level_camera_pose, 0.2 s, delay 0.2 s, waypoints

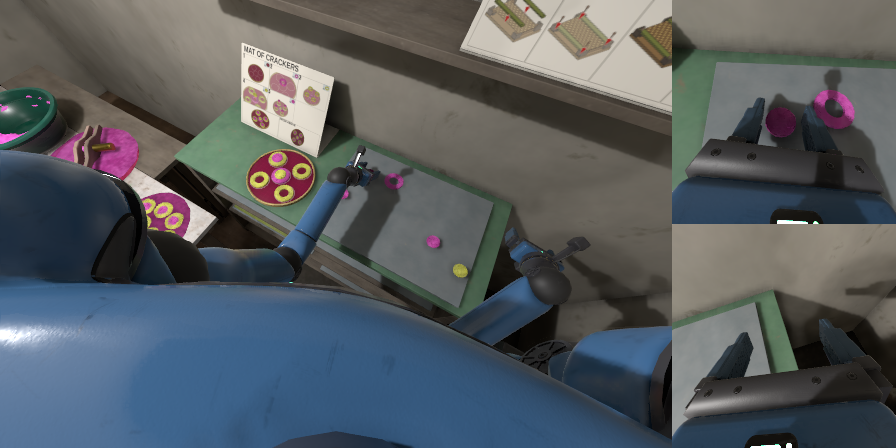R 549 612 222, 52 59 62, 77 0 -64, 94. L 135 722 568, 56 57 61, 74 0 -68, 53. Camera 772, 0 91 42, 100 0 0
R637653305552559562577500436094 L534681392556557561574500432053

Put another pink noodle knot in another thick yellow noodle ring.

L534683392556556561574500433041
